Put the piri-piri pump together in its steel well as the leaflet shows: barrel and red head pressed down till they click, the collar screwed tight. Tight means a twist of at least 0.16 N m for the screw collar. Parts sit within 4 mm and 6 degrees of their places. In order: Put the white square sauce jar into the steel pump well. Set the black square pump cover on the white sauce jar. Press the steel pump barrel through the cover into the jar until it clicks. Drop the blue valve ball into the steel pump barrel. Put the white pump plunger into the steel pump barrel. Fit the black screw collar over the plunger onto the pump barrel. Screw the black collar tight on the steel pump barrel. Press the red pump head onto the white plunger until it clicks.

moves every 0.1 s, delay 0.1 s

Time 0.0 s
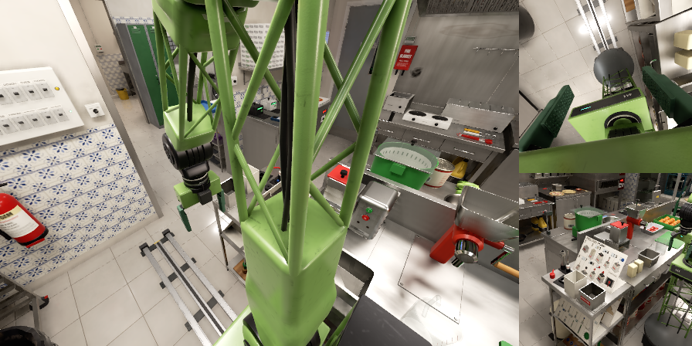C537 R457619349500600500577500564104e503467292

hold
B500500497
B500500488
B500500475
B500500462
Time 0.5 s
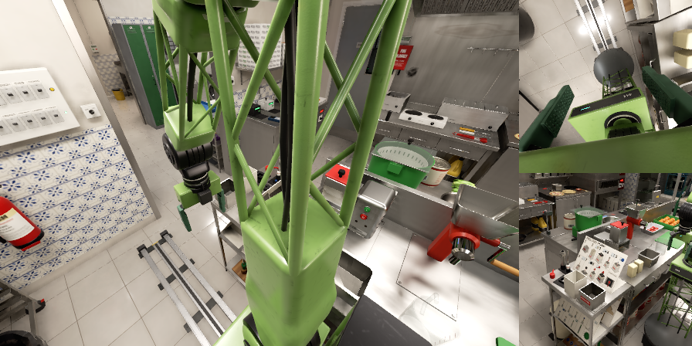C537 R457619349500600500577500564104e503467292

B500500451
B500500442
B500500434
B500500428
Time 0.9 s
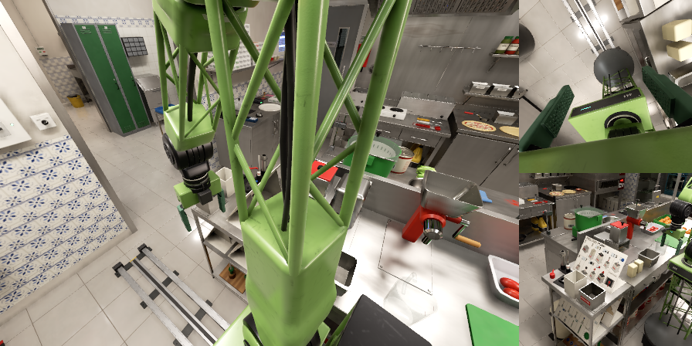C537 R457619349500600500577500564104e502467291

B500500424
B500500423
B500500423
B500500426
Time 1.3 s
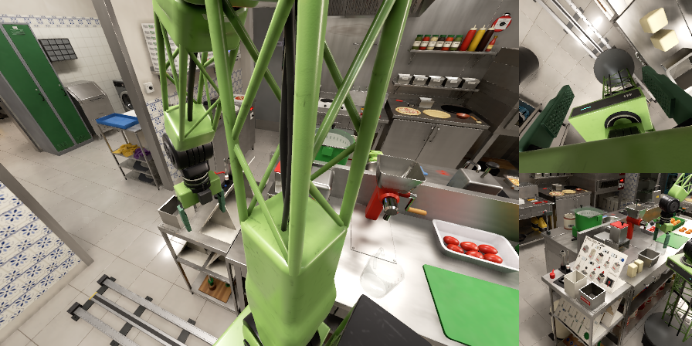C537 R457619349500600500577500564104e502467291

B500500431
B500500438
B500500447
B500500457
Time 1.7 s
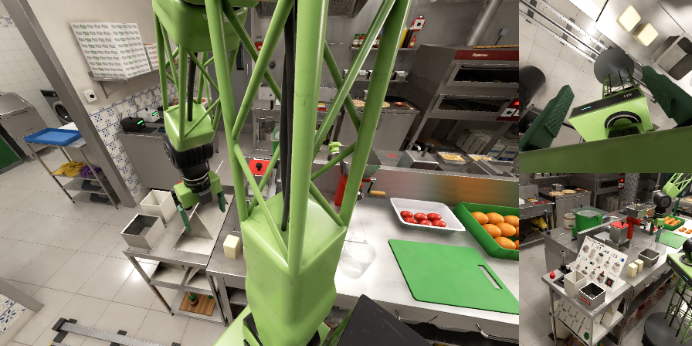C537 R457619349500600500577500564104e503467291

B500500468
B500500480
hold
hold
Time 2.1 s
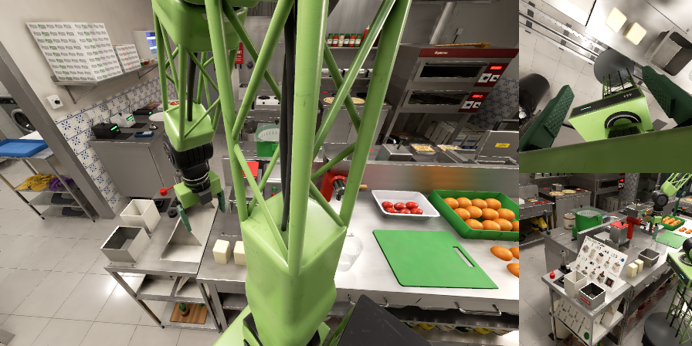C537 R457619349500600500577500564104e503467292

R499500500500500500460 B500500500
R496501503500502500460
R491503506500505500460
R483507512500509500460
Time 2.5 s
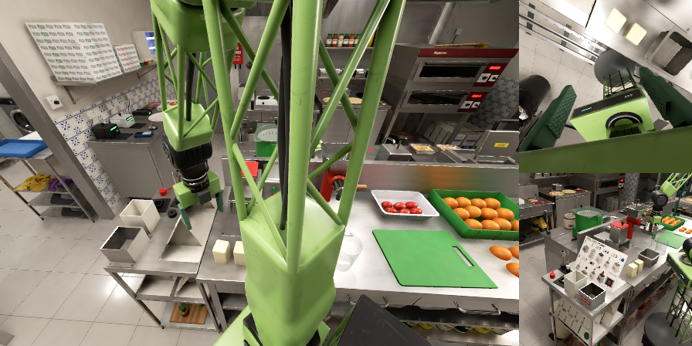C537 R456620349500600500578500562089e502467292

R475510517500513500460
R465513525500518500468
R458515529500522500500
R453516532500524500500
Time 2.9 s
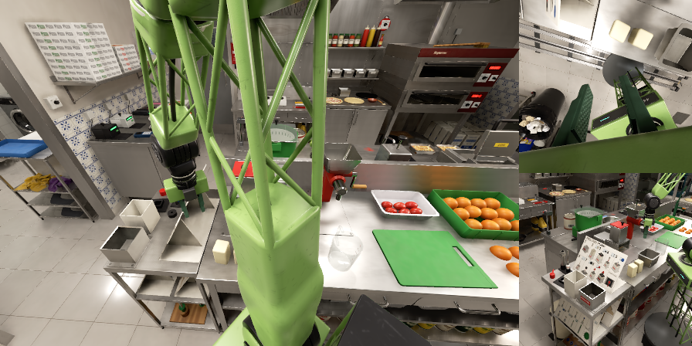C537 R443624358501600500590500543036e492469304

R452517533500525500500
R452517533501526501500
R452517533501526501500
R452517533500525501500
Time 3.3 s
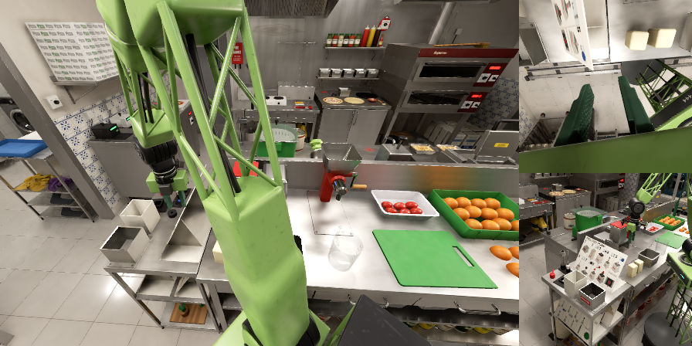C537 R423632372501600500600499506037e473475321

R451517533500525500500
R451517533501526500500
R452517533501526501500
R452517533501525501500
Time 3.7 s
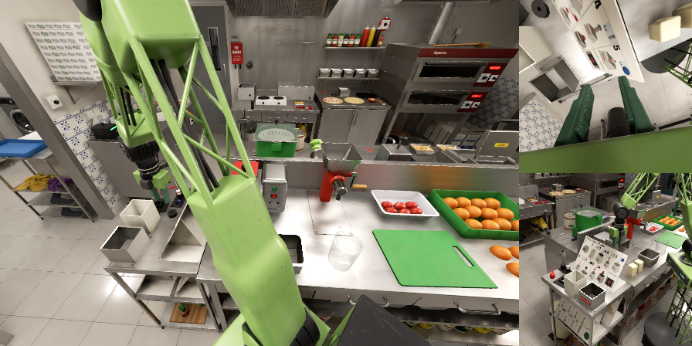C537 R402639386501600499595499468037e455484336

R452517533500525500500
R451517533500525500500
R452517534501525501500
R452517534501525501500
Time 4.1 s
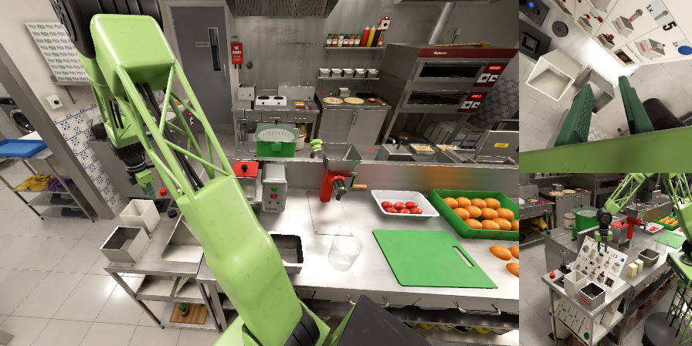C537 R381646400501600499576499435037e439495348

R452517533501526501500
R452517533501526500500
R452517533501525500500
R451517533501525501500
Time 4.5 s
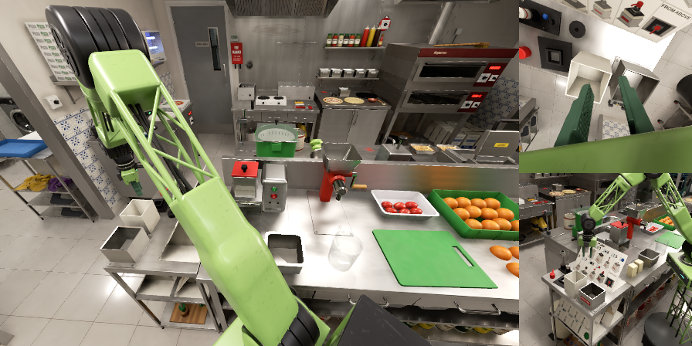C537 R360654415501600499546499411037e424509359

R452517534501525501500
R454516532500524501500
R457515530500523501500
R465515525501519500500
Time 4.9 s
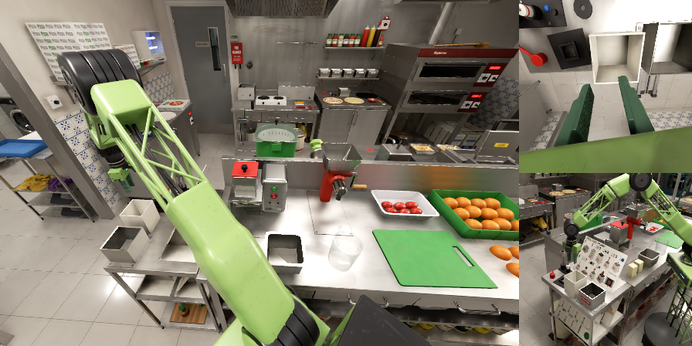C537 R340661428500600499511499401037e411526368

R473514519501514500500
R484513511501508501500
R494512505500504501500
R499506501
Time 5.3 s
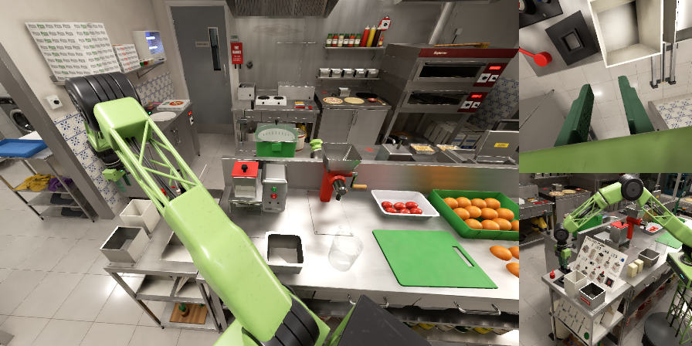C537 R330667435500600500493500400037e403538374

hold
hold
R500500500
hold
R502502500
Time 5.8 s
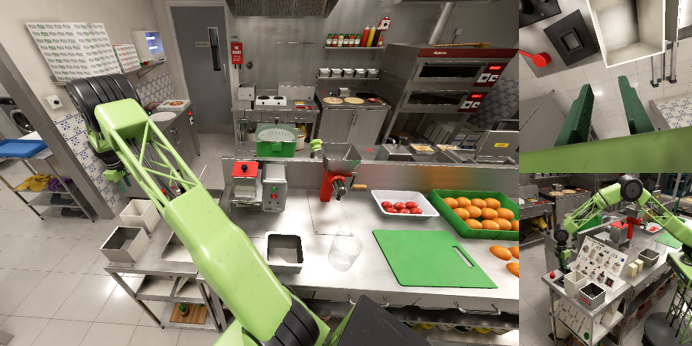C537 R329668435500600499492499400037e402539374

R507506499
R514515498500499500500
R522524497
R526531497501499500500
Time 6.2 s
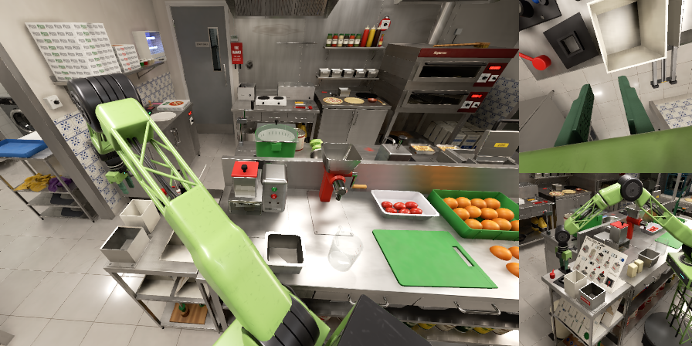C537 R332672435500600500493500400037e403539375

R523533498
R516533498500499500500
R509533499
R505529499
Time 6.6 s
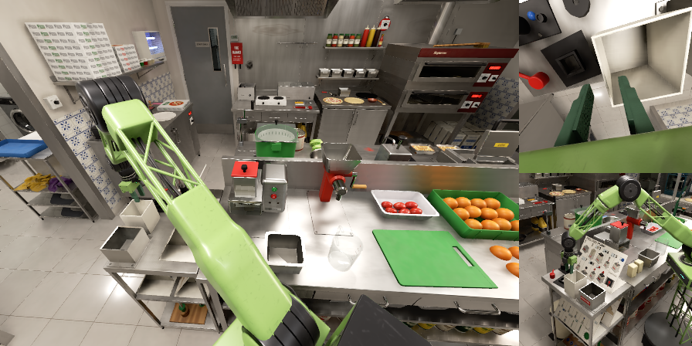C537 R342685434500600500494500400037e403541379

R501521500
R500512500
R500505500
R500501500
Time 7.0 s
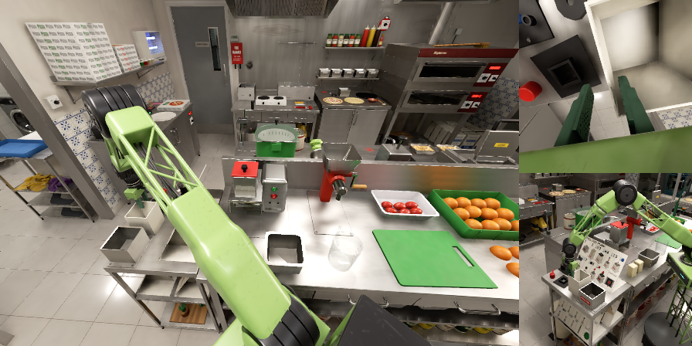C537 R343695434500600500494500400037e401547381

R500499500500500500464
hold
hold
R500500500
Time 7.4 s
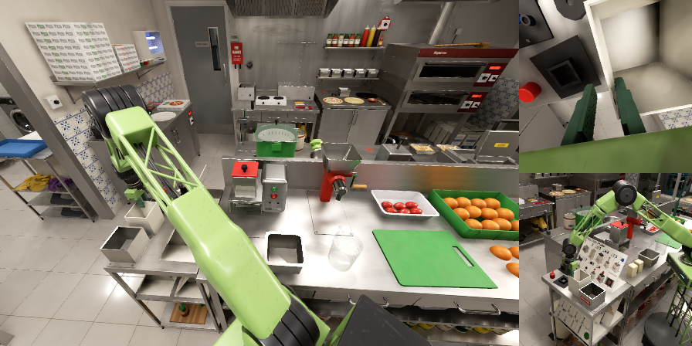C537 R343695434500600500494500400021e401547381

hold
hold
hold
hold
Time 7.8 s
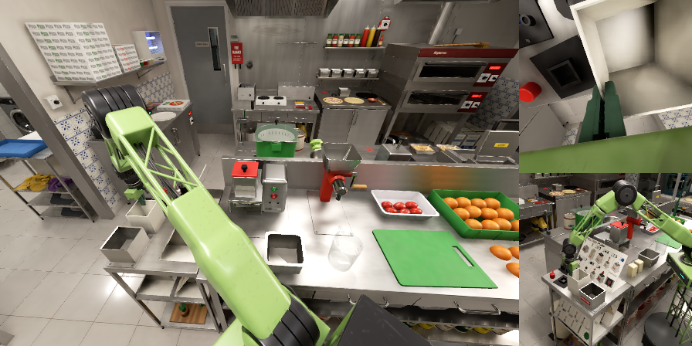C537 R343695434500600500494500400002e401547381

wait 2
R500495500
R499488500
R500477500
R500467499
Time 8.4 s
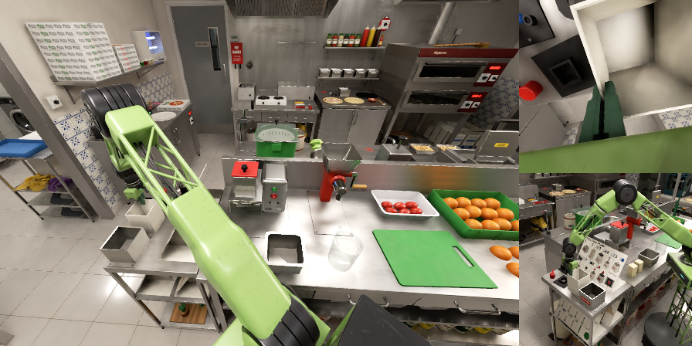C537 R343693434500600500494500400002e402545381

R500456500
R500447499
R500446495
R500449488
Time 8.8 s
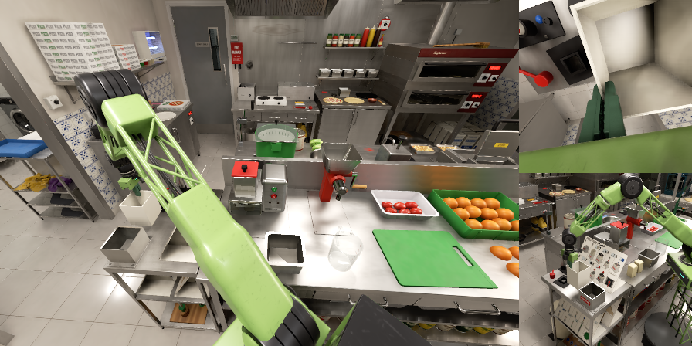C537 R343675434500600500494500400002e407535376

R500460476
R500471464
R500484453
R501493446
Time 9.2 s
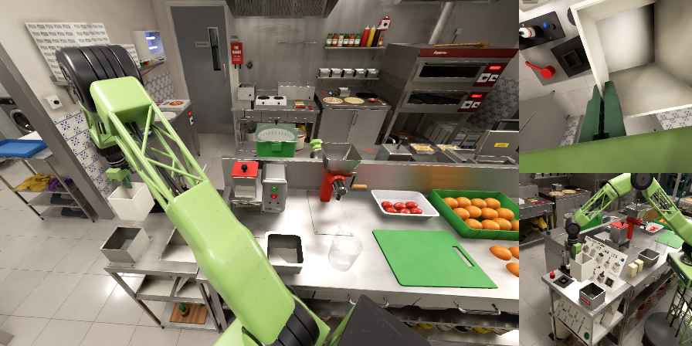C537 R343658424500600501494501400002e412522365

R501499447
R500502452
R500509464
R500516477
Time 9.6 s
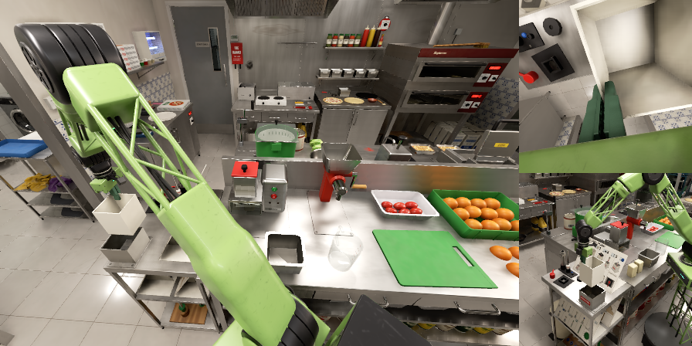C537 R343656402500600501494501400002e412514353

R500516489
R500513495
R500506499
hold
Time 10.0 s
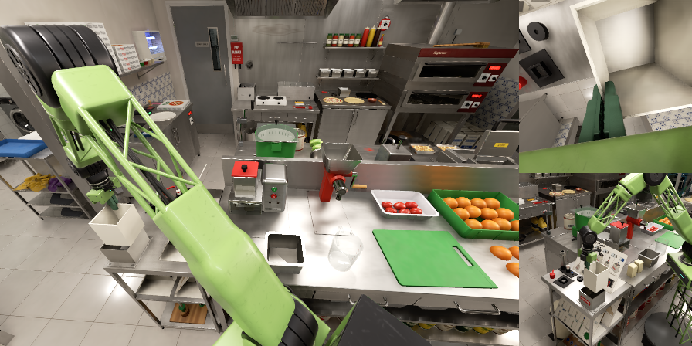C537 R343663395500600500494500400002e409516351

hold
hold
R497500500
R494500500
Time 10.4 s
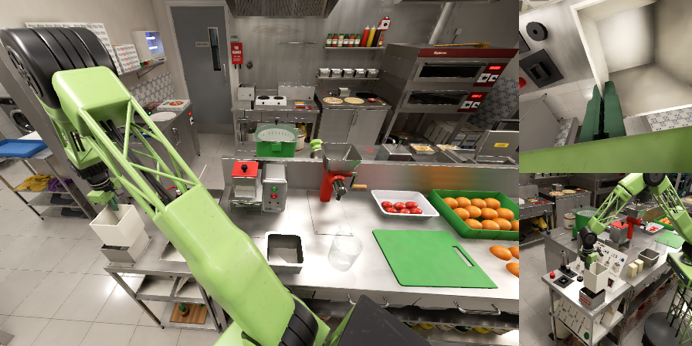C537 R343663395500600500494500400002e409516351

R488500500
R485499500499500500500
R487499500
R491499500
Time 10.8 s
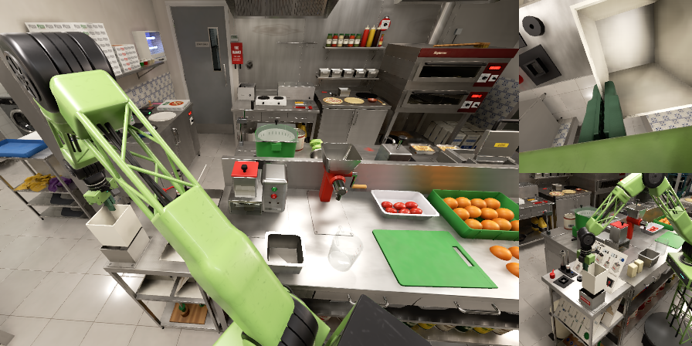C537 R339663395500600500494500400002e407518351

R496499500
hold
hold
hold
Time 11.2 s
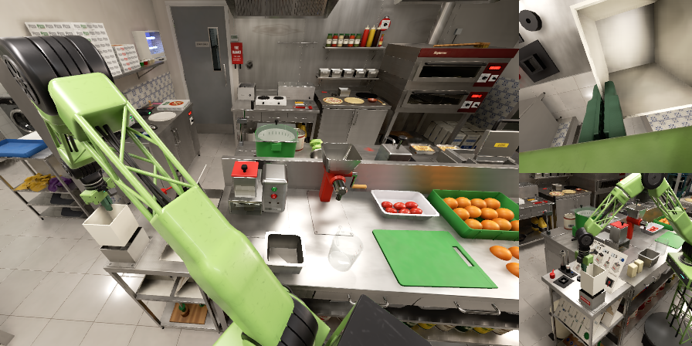C537 R336663396500600500494500400002e405519351

R500506500
R499512500
R499519500
R500524500
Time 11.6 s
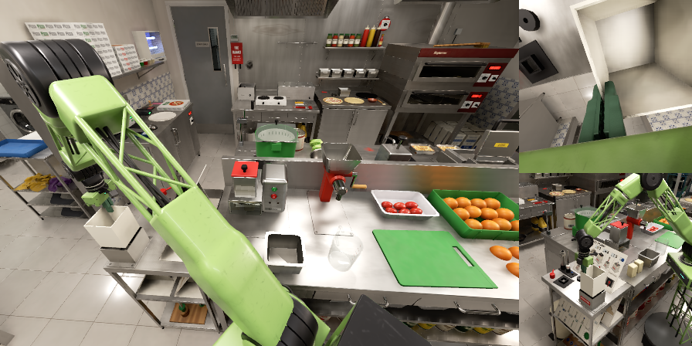C537 R336667396500600500494500400002e404520352

R500532500
R501540500
R500543499
R500539499
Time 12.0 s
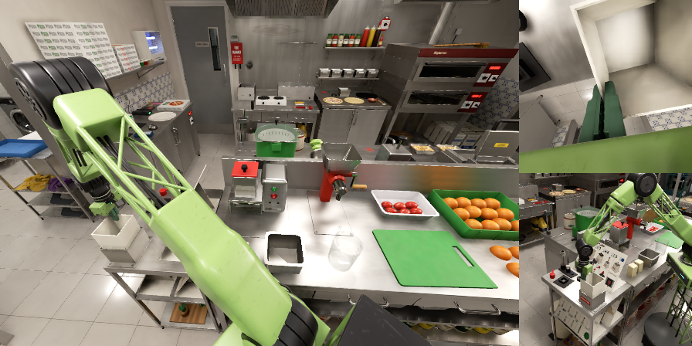C537 R336682396500600500494500400002e399528355

R500528500
R501518500
R501507500
hold
